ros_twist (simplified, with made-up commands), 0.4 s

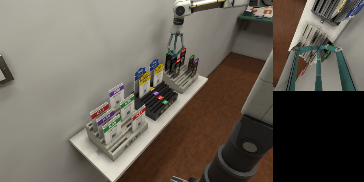R 526 -487 226, -2 0 -100, 100 0 -2, 0, tips 0 -7 199, 5 3 199, -4 3 199. Base. Camera 65 448 698, 51 -61 -60, -76 -65 0

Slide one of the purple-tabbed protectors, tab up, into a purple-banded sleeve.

twist: {linear: {x: -0.001, y: -0.002, z: 0.080}, angular: {x: 0.00, y: 0.00, z: 0.00}}
gripper: {position: 0.011}
thumb: {thumb_x: 0.000, thumb_y: 0.007, thumb_z: -0.003}
index: {index_x: -0.008, index_y: -0.005, index_z: -0.004}
middle: {middle_x: 0.009, middle_y: -0.005, middle_z: -0.005}
cmd_vel: {linear: {x: 0.000, y: 0.000}, angular: {z: 0.000}}
